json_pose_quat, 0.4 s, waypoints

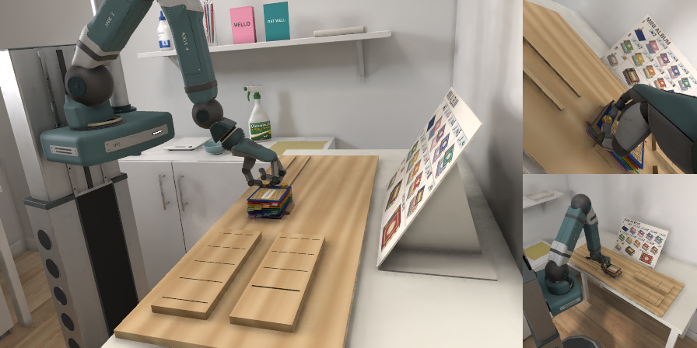R 452 164 55, 5 1 -100, 93 36 6, 8, tips 19 31 106, 18 63 108, 7 45 69. Base. Camera 992 -650 414, -53 79 -31, 84 53 -9
{"arm": {"position": [0.452, 0.164, 0.055], "rotation": [0.019, 0.565, 0.825, 0.022], "gripper": 0.008, "thumb": [0.019, 0.031, 0.106], "index": [0.018, 0.063, 0.108], "middle": [0.007, 0.045, 0.069]}, "base": [0.000, 0.000, 0.000]}

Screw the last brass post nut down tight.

{"arm": {"rotation": [0.019, 0.565, 0.824, 0.021], "gripper": 0.006, "thumb": [0.005, 0.032, 0.106], "index": [0.030, 0.060, 0.108], "middle": [0.007, 0.045, 0.068]}}
